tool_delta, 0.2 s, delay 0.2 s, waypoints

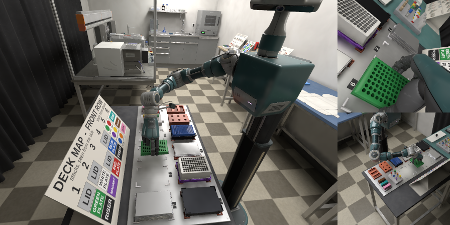R -39 549 542, 0 100 0, 11 0 -99, 77, tips 15 1 124, 24 92 125, 6 93 126, -10 40 59, -21 40 54. Base. Camera 613, 3 55 84, 100 -5 0

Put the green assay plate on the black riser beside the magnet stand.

R526540471500501501486t501521500i500489500m500490500r500501498l500501498 B500499500
